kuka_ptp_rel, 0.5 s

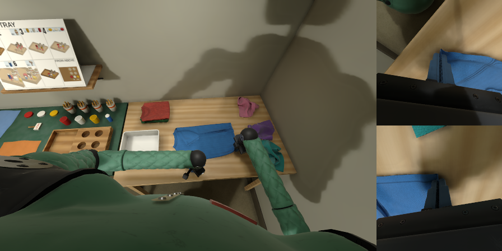R joints 2 22 -24 106 21 -93 -89, 584 -203 795, 7 3 -100, -88 -47 -8, 3. L joints 20 34 -75 118 24 -92 36, 387 41 798, 4 4 -100, 64 77 6, 2. Torso joints 932. Base. Camera 127 16 1678, 54 13 -83, 23 -97 0

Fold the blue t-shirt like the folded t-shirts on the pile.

R: PTP_REL {A1 2.14, A2 -0.95, A3 -0.04, A4 -0.37, A5 0.58, A6 -5.70, A7 2.04}
R: GRIP(0.0)
L: PTP_REL {A1 4.56, A2 1.62, A3 0.42, A4 2.30, A5 8.59, A6 -1.35, A7 -8.49}
L: GRIP(0.0)
